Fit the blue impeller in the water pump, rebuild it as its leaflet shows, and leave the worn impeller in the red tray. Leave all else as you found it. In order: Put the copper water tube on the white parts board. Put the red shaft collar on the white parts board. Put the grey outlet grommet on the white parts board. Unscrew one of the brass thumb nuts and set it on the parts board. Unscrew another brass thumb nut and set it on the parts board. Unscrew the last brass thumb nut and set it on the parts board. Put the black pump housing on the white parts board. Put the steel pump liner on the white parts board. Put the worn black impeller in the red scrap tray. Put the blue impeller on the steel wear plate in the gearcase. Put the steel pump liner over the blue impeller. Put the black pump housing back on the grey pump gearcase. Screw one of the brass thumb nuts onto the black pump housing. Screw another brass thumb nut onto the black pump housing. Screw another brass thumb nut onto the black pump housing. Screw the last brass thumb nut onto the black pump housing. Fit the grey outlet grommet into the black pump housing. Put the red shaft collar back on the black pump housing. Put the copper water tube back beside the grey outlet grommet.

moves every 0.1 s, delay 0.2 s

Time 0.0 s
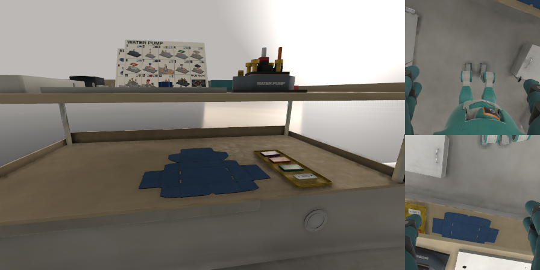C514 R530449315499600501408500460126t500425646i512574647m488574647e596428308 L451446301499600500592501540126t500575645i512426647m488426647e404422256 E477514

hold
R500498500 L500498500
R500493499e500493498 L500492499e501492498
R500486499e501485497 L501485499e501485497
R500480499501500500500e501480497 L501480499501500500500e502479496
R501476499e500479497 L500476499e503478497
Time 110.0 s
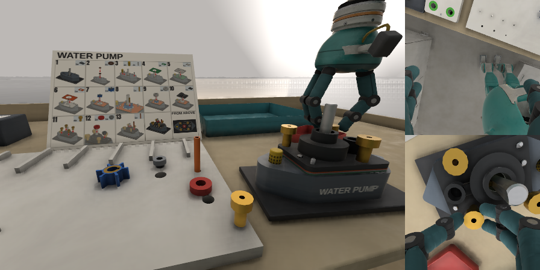C518 R558518325500600500404500529020t500481645i512517646m488519646e622451287 L410447244500600499588501548126t500575645i512426647m488426647e389423182 E471518

R500500499500546500500
R500500499501546500500
R500500500501547500500m500498499
R500500500500547500500
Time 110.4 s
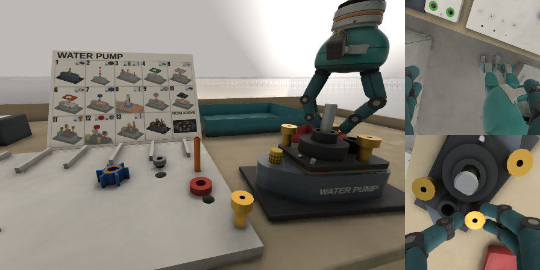C518 R558518325500600500439500579021t500481644i512518646m488520646e622451287 L410447244500600499588501548126t500575645i512426647m488426647e389423182 E471518

R499500499500546500500m500497499
R499500499500543499500
R500500500500527499500
hold
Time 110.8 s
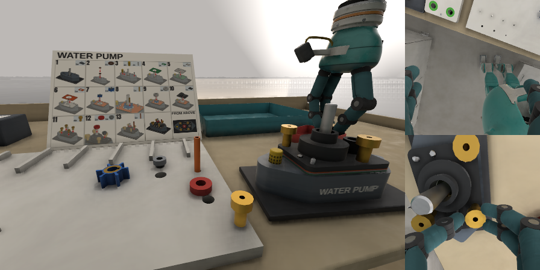C518 R557517325500600500514500599021t500481644i512518646m488520646e621451287 L410447244500600499588501548126t500575645i512426647m488426647e389423182 E471518

hold
Ri500499500
Rt500502501i500501500m500501501
Rm500502501
R501500499500498501500t500499500i500499500m500500501
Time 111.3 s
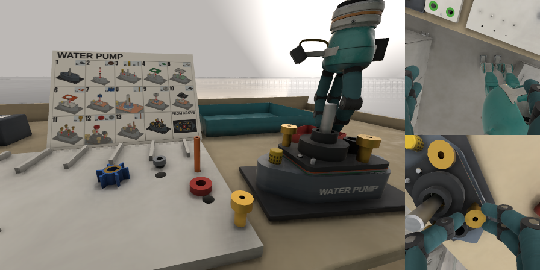C518 R557517325500600500529500596021t500481644i512519646m488519646e621451287 L410447244500600499588501548126t500575645i512426647m488426647e389423182 E471518

R501500499500497501500t500504498i500495499m500495499
R501500500500495500500t500509496i500490497m500491497
R500500500500484500500t500514494i500486495m500488495
R500500499500472500500m500490496
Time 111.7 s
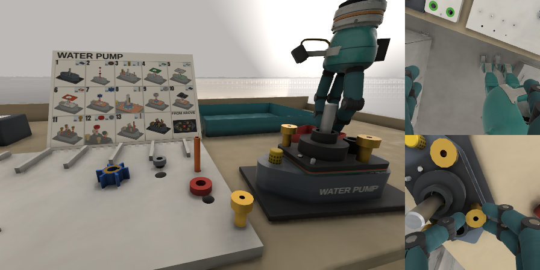C518 R557517325500600500526500597018t500484644i512519646m488519646e622451287 L410447244500600499588501548126t500575645i512426647m488426647e389423182 E471518

R501500499500462500500t500508497i500491498m500493498
R501499500500456500500t500508497
R500499500499454500500t500510496i500489497m500491497
R500500500499453500500t500508497i500491497m500493498
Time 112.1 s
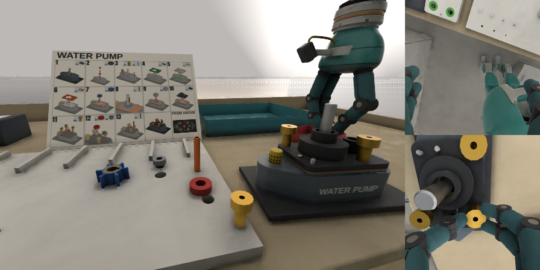C518 R558518325500600500480500598015t500485644i512518646m488517646e622451287 L410447244500600499588501548126t500575645i512426647m488426647e389423182 E471518

R500500500500453501500t500509497m500492498
R500500500500453501500t500510496i500490496m500491497
R500500499499453500500t500512495i500489496m500490497
R499500500499453500500t500513494m500489496
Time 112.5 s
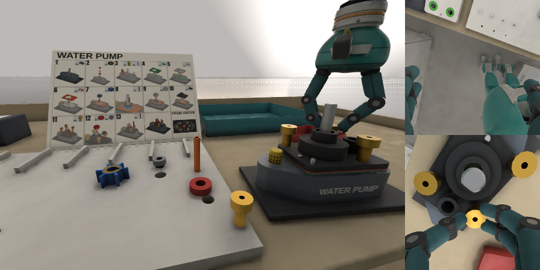C518 R558517325500600500421499561015t500485644i512517646m488517646e622451286 L410447244500600499588501548126t500575645i512426647m488426647e389423182 E471518

R499500499499454500500i500489496
R499500499500457501500
R499500499500473501500
R499500498500490500500
